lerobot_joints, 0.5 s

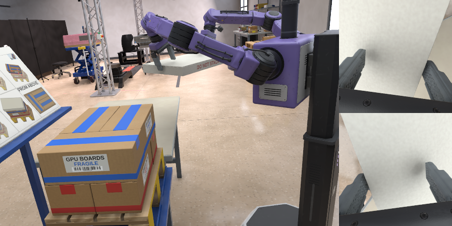R joints 127 37 67 78 -15 -100 70, 559 -151 383, 2 36 -93, 4 93 36, 94. L joints 125 36 67 71 -12 -106 62, 575 173 382, -1 -36 -93, 5 93 -36, 94. Torso joints 711. Base. Camera -324 1155 565, 64 -69 -32, -75 -65 -9
{"right_j1.pos": 126.9, "right_j2.pos": 37.4, "right_j3.pos": 66.5, "right_j4.pos": 78.1, "right_j5.pos": -15.1, "right_j6.pos": -99.9, "right_j7.pos": 69.7, "right_grip.pos": 100, "left_j1.pos": 124.5, "left_j2.pos": 35.9, "left_j3.pos": 66.8, "left_j4.pos": 70.7, "left_j5.pos": -11.6, "left_j6.pos": -105.9, "left_j7.pos": 62.4, "left_grip.pos": 100, "t1.pos": 710.6, "forward.pos": 0.0, "left.pos": 0.0, "turn_left.pos": 0.0}

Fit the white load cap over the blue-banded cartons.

{"right_j1.pos": 126.1, "right_j2.pos": 37.5, "right_j3.pos": 67.2, "right_j4.pos": 78.1, "right_j5.pos": -14.9, "right_j6.pos": -98.3, "right_j7.pos": 68.7, "right_grip.pos": 100, "left_j1.pos": 123.6, "left_j2.pos": 35.4, "left_j3.pos": 67.4, "left_j4.pos": 70.1, "left_j5.pos": -10.6, "left_j6.pos": -105.1, "left_j7.pos": 61.8, "left_grip.pos": 100, "t1.pos": 710.6, "forward.pos": -79.2, "left.pos": -0.2, "turn_left.pos": 0.4}
